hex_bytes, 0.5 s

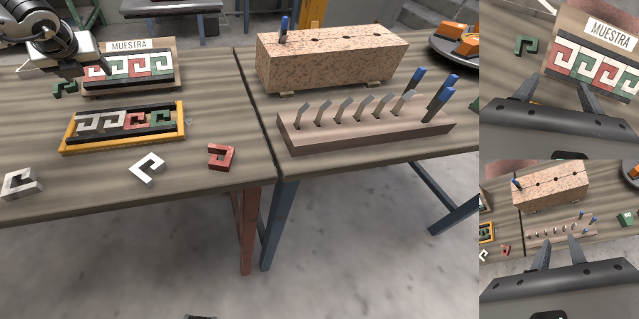R 328 66 330, -11 82 56, 98 0 19, 33. L -360 288 513, -20 79 57, 94 0 34, 75. Base. Camera 377, 0 76 65, 100 0 0

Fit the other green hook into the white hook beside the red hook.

800800800800800800B2EB38417A898B377771E526800800800
